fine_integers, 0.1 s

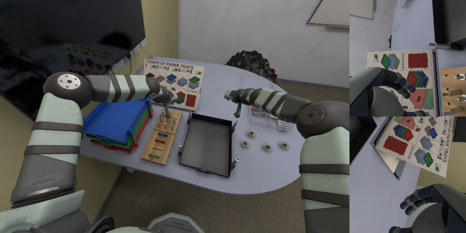R 748 -196 206, 50 -41 -77, 63 77 0, 30, tips 13 18 105, 20 60 105, 5 61 105, -9 34 55. L 655 149 207, 31 37 -88, -78 63 -1, 30, tips 12 -18 104, 20 -61 105, 5 -61 105, -8 -34 55. Base. Camera 134 15 708, 65 12 -75, 19 -98 0
74849,-19608,20597,8284,23233,-3064,2978,1268,1800,10452,1952,6022,10516,513,6054,10528,-864,3415,5535,65510,14864,20718,-11550,24130,2828,3026,1208,-1789,10429,1996,-6056,10537,500,-6093,10507,-816,-3397,5503,0,0,0

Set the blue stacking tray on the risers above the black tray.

74833,-19624,20619,8286,23228,-3056,3011,1281,1775,10454,1961,6041,10486,510,6072,10534,-863,3435,5546,65485,14821,20744,-11546,24125,2833,3031,1223,-1776,10431,1993,-6062,10535,497,-6100,10503,-814,-3397,5513,524,844,1236
